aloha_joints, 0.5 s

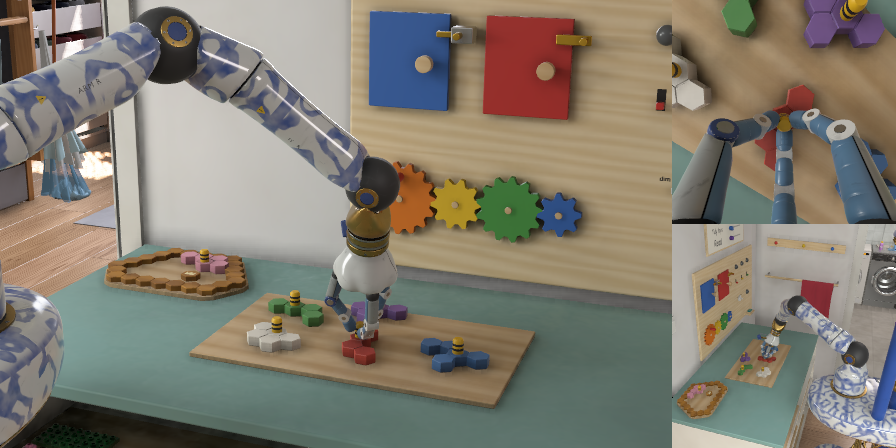R joints 23 64 -32 78 63 54 1, 542 -336 45, 29 16 -94, 14 -98 -12, 10, tips 0 -14 146, 12 8 146, -9 6 146. Torso joints 490. Base. Camera -830 -823 641, 89 34 -29, 36 -93 0
[0.410, 1.115, -0.557, 1.356, 1.098, 0.938, 0.025, 0.07, 0.000, -0.014, 0.146, 0.012, 0.008, 0.146, -0.009, 0.006, 0.146, 0.490, 0.000, 0.000, 0.000]

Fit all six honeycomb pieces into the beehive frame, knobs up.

[0.291, 0.985, -0.629, 1.442, 1.061, 0.976, 0.134, 0.12, 0.000, 0.010, 0.131, -0.017, -0.011, 0.122, 0.018, -0.010, 0.124, 0.491, 0.000, 0.000, 0.000]
